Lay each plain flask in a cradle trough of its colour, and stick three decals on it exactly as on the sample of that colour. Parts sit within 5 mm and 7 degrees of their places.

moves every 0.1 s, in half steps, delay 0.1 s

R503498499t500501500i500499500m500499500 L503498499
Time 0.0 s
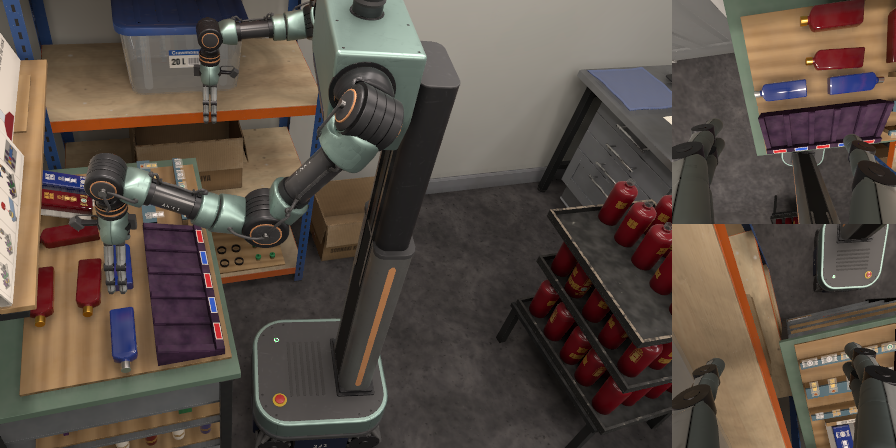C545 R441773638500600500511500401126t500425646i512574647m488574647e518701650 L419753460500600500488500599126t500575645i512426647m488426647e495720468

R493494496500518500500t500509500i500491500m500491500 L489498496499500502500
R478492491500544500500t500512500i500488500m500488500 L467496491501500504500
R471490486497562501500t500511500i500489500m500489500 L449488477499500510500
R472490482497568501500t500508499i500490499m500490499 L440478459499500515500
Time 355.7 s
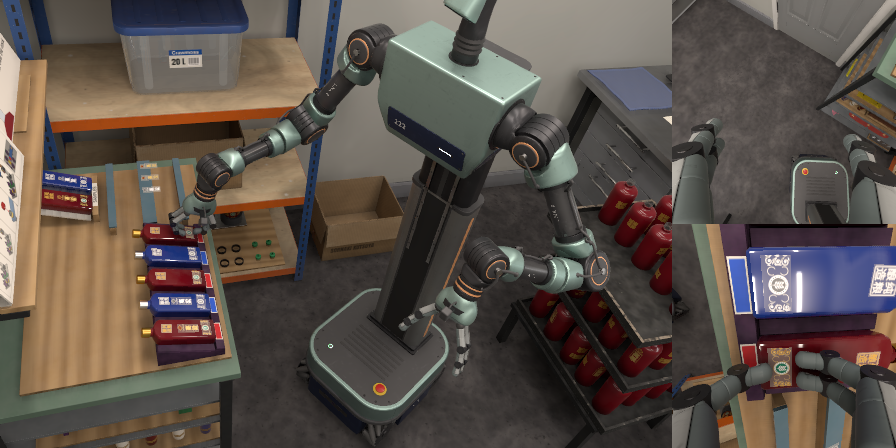C545 R438814540468594490410466472022t500480630i512519630m488519630e514753600 L589767429470590468427500568126t500575645i512426647m488426647e676742473

R504496501495500515500
hold
hold
R499500502
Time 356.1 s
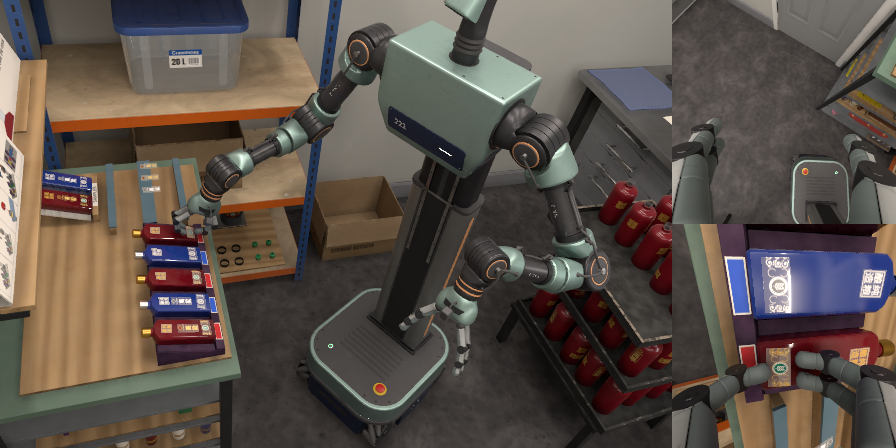C545 R438814540460591487413458473024t500478629i512519630m488519630e518754603 L589767429470590468427500568126t500575645i512426647m488426647e676742473

Rt500500501
Rt500499501i500502500m500502500
R499494504503498497500
R499490504505496491500
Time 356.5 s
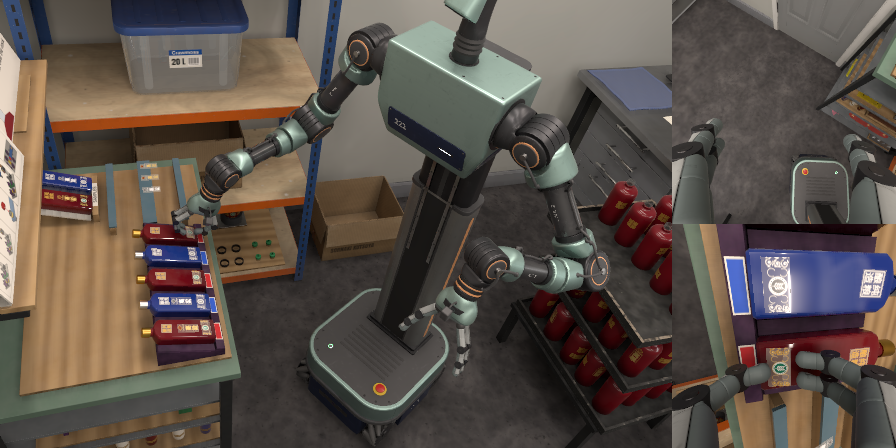C545 R438814540460591488413458473024t500478630i512520630m488520631e518754603 L589767429470590468427500568126t500575645i512426647m488426647e676742473

R503488503504496489500
R509490503503498491500
R508494503502500494500
R504496501
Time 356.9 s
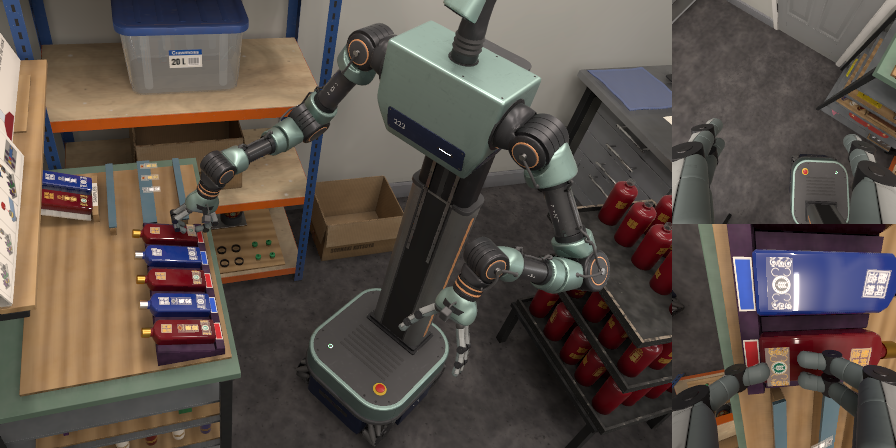C545 R439812541467594490411465470026t500478630i512521631m488521631e516753602 L589767429470590468427500568126t500575645i512426647m488426647e676742473

hold
hold
Rt500500499
hold
hold
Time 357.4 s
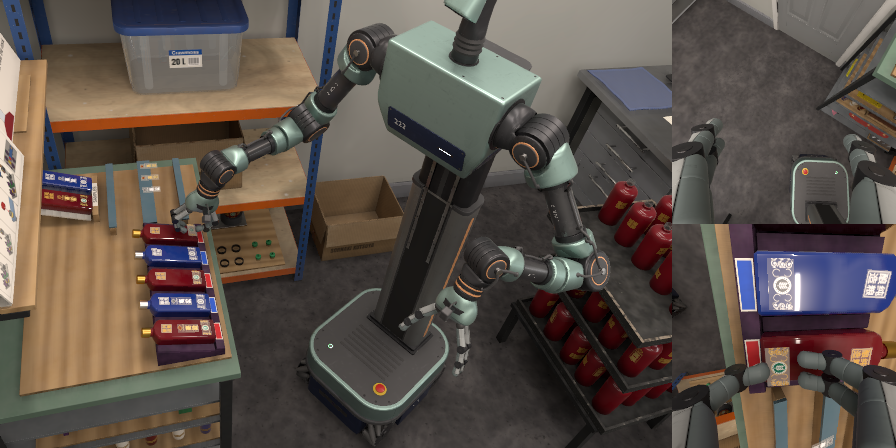C545 R439812541467594490411466470026t500478630i512521631m488521631e515753602 L589767429470590468427500568126t500575645i512426647m488426647e676742473

R499500502
hold
hold
R502498501
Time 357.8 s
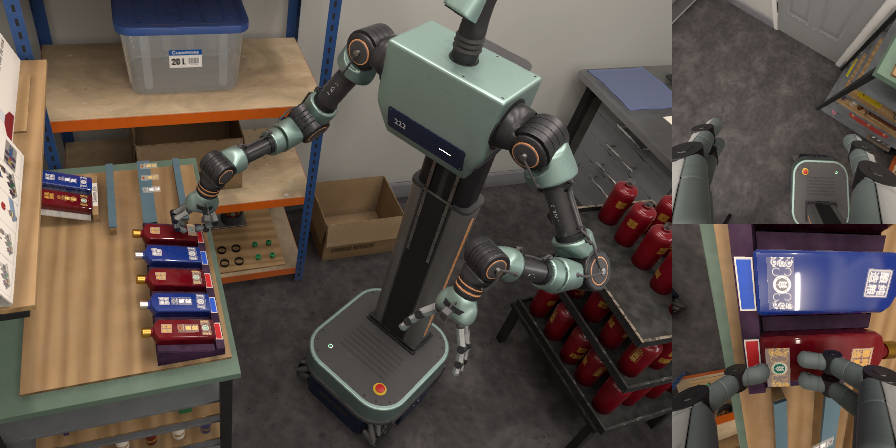C545 R439812541467594490411466470026t500478629i512521631m488521631e515753602 L589767429470590468427500568126t500575645i512426647m488426647e676742473

Rt500501500
Rt500510506
Rt500511506
hold
hold
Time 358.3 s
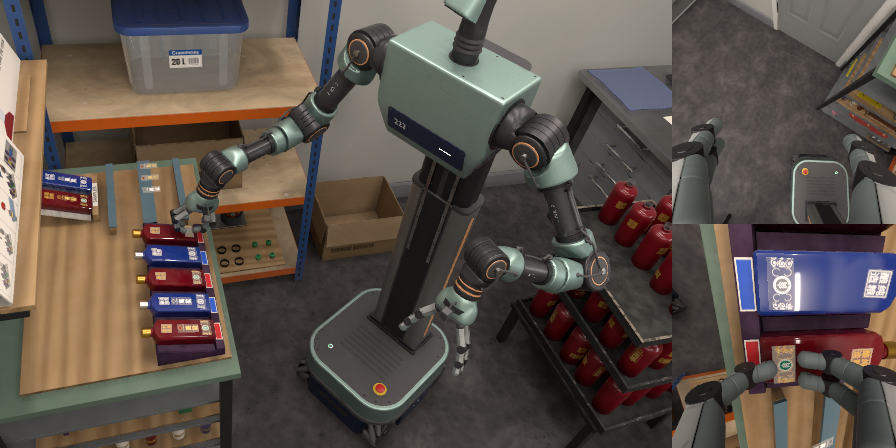C545 R439812541467594490411466470018t500486635i512521631m488521631e515753602 L589767429470590468427500568126t500575645i512426647m488426647e676742473

hold
hold
hold
hold
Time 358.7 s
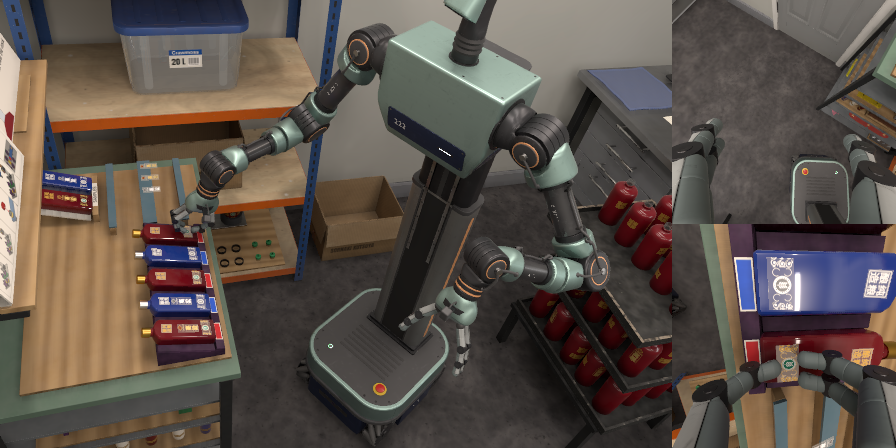C545 R439812541467594490411466470015t500489635i512521631m488521631e515753602 L589767429470590468427500568126t500575645i512426647m488426647e676742473

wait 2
R504500501
R506500502
R506502502
R506504502
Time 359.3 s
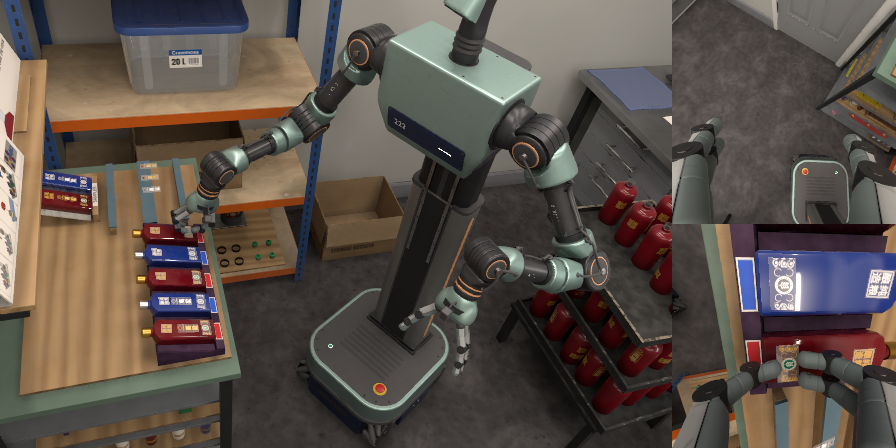C545 R440813541467594490411466470015t500489635i512521631m488521631e516753602 L589767429470590468427500568126t500575645i512426647m488426647e676742473

hold
hold
hold
Ri500491503m500491503
hold
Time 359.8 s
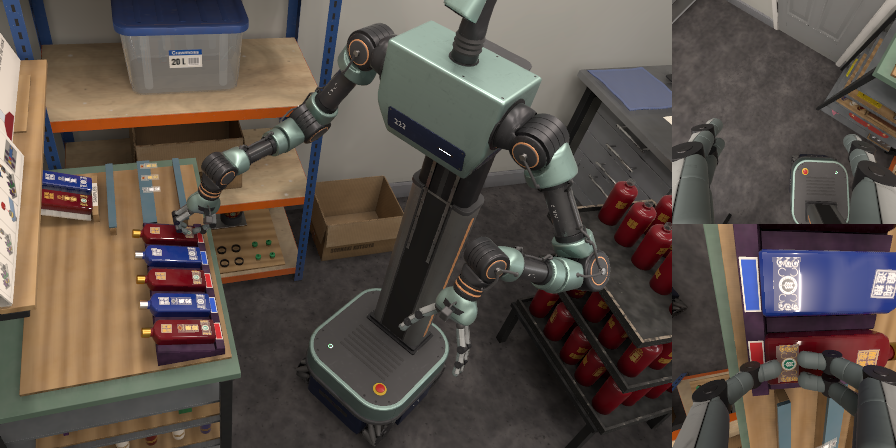C545 R440813541467594490411466470015t500489635i512521631m488521631e516754602 L589767429470590468427500568126t500575645i512426647m488426647e676742473

Ri500491503m500491503
Ri500491502m500491502
Ri500491502m500491502
Ri500491502m500491502
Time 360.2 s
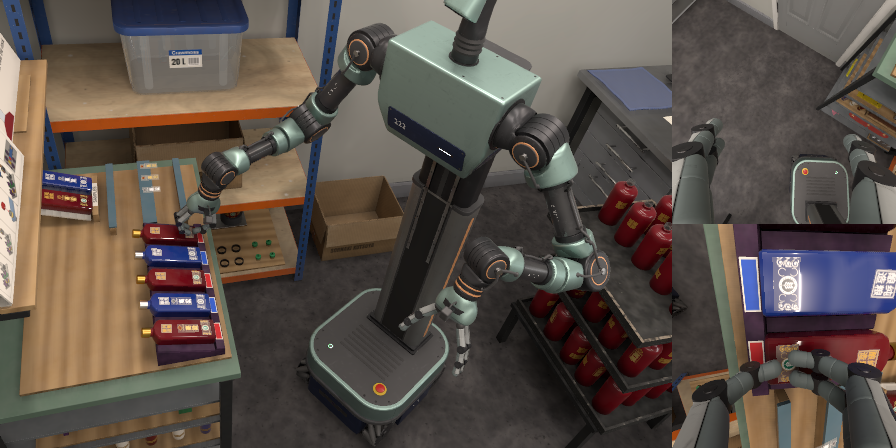C545 R440813541467594490411466470006t500489635i512512634m488512634e516754602 L589767429470590468427500568126t500575645i512426647m488426647e676742473

Ri500496503m500495503
Rt500499500i500500504m500500504
Ri500501504m500501504
Ri500502504m500501504
